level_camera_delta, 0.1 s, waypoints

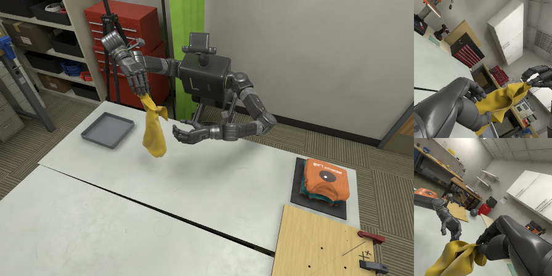R -228 564 776, 27 91 -32, 58 -42 -69, 0, tips 12 38 125, 22 46 124, 2 48 126, -13 47 121, -28 49 109. L -102 708 738, -82 -1 57, 57 -1 82, 32, tips 15 -26 123, 21 -72 125, 4 -73 125, -12 -74 122, -28 -76 109. Base. Camera 1026, 2 73 68, 100 -2 0

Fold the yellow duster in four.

R500500500t507534484i497484492m503490495r500500500l500501500 L473495520501503502506t499505501i500498501m500499501r500500500l500500500 B500499500
